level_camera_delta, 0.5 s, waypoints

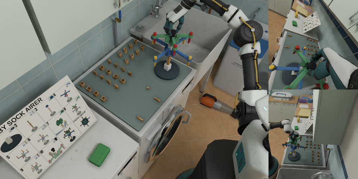R 205 738 963, 1 100 0, -93 0 -37, 26, tips 14 26 124, 24 67 126, 6 68 126, -10 40 63, -21 39 57. Base. Camera 1901, 0 79 62, 100 0 0

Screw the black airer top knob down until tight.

R501501499501567500485t503516496i499490497m499490496r500500495l500500497 B500500500
